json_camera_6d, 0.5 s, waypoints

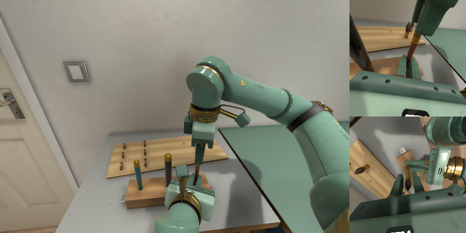R 67 108 396, -1 88 47, -17 46 -87, 24. L 66 191 437, 31 -8 95, 94 15 -29, 9. Base. Head -38 27. Camera 1254, 0 -89 -46
{"right": {"position": [0.067, 0.108, 0.396], "rotation": [0.986, 0.091, -0.140, -0.166, 0.459, -0.873], "gripper": 0.024}, "left": {"position": [0.066, 0.191, 0.437], "rotation": [0.117, -0.986, -0.121, 0.944, 0.149, -0.294], "gripper": 0.009}, "base": [0.000, 0.000, 0.000], "head": [-0.662, 0.472]}

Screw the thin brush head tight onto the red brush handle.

{"right": {"position": [0.067, 0.107, 0.396], "rotation": [0.756, -0.299, 0.583, 0.655, 0.362, -0.664], "gripper": 0.024}, "left": {"position": [0.066, 0.191, 0.438], "rotation": [0.117, -0.986, -0.122, 0.944, 0.149, -0.294], "gripper": 0.000}, "base": [0.000, 0.000, 0.000], "head": [-0.660, 0.472]}
